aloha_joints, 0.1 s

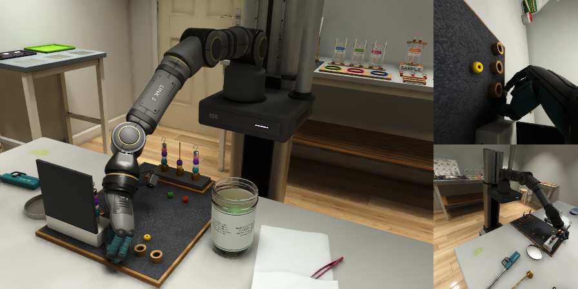R joints 3 78 3 47 -127 -21 73, 718 38 752, 35 -21 -91, 62 79 5, 3, tips 14 27 90, 15 50 92, 6 36 62. Torso joints 527. Base. Camera 1087 427 1201, -82 -41 -40, -46 89 4
[0.047, 1.353, 0.052, 0.827, -2.215, -0.370, 1.270, 0.04, 0.014, 0.027, 0.090, 0.015, 0.050, 0.092, 0.006, 0.036, 0.062, 0.527, 0.000, 0.000, 0.000]

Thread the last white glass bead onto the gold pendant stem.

[0.049, 1.349, 0.056, 0.835, -2.213, -0.367, 1.264, 0.05, 0.014, 0.026, 0.089, 0.015, 0.048, 0.091, 0.006, 0.036, 0.060, 0.527, 0.000, 0.000, 0.000]
